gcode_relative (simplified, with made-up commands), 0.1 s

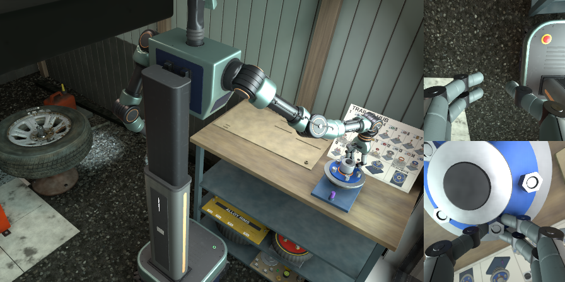R 504 -613 976, 0 0 -100, 47 88 0, 13, tips 0 -16 145, 12 17 146, -12 12 146. L 104 329 660, -2 12 -99, -8 -99 -12, 30, tips 0 24 145, 12 -23 147, -12 -23 147. Base. Camera -906 -781 2028, 64 45 -62, 61 -79 6

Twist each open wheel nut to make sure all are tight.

T1 G91 G1 X0.0 Y0.0 Z0.0 A0.0 B0.0 C0.0 S0.0
T1 M100 (thumb) 0.0 14.2 -8.5
T1 M100 (index) 0.0 -10.9 -4.6
T1 M100 (middle) 0.0 -10.9 -5.6
T2 G91 G1 X0.0 Y0.0 Z0.0 A0.0 B0.0 C0.0 S29.7
